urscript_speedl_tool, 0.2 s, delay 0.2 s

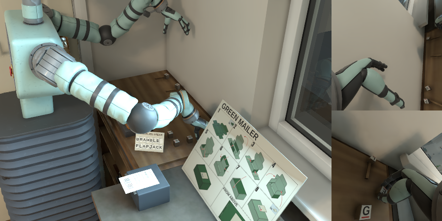R 144 897 1157, -1 100 0, 99 1 -15, 16, tips 13 23 105, 21 52 106, 6 53 106. L 42 598 1528, 11 98 19, -97 7 21, 81, tips 12 10 103, 20 -89 104, 5 -89 105. Base. Camera 933, 0 55 84, 100 0 0

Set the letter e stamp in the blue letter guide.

speedl(in_tool([0.001, -0.005, -0.010, 0.00, 0.00, 0.00]), a=5) # right
rq_move(255) # right
set_thumb([0.005, 0.025, -0.011]) # right
set_index([-0.001, -0.010, -0.004]) # right
set_middle([0.000, -0.011, -0.006]) # right
speedl(in_tool([0.000, 0.000, 0.000, 0.00, 0.00, 0.00]), a=5) # left
rq_move(0) # left
set_thumb([0.000, 0.000, 0.000]) # left
set_index([0.000, 0.000, 0.000]) # left
set_middle([0.000, 0.000, 0.000]) # left
set_base([0.000, 0.000, 0.00])
